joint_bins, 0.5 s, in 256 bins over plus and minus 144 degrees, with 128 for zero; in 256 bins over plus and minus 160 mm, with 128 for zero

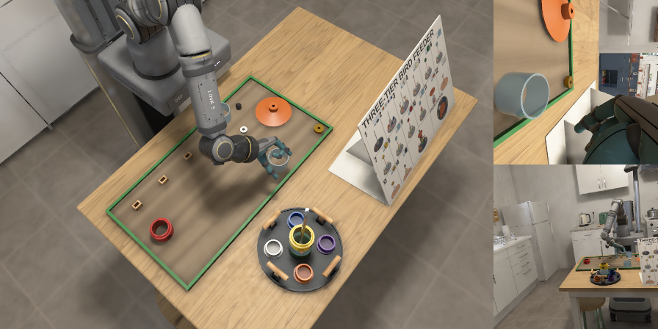R joints 4 44 -20 104 -96 -64 -14, 528 -18 109, 64 11 -76, -18 98 -1, 44, tips 12 1 105, 13 78 106, 6 36 62. Torso joints 558. Base. Camera 811 -401 1001, -35 32 -88, 76 65 -7

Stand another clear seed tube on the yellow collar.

127 127 129 132 127 127 124 140 128 128 128 128 128 128 128 128 128 128 128 128 128
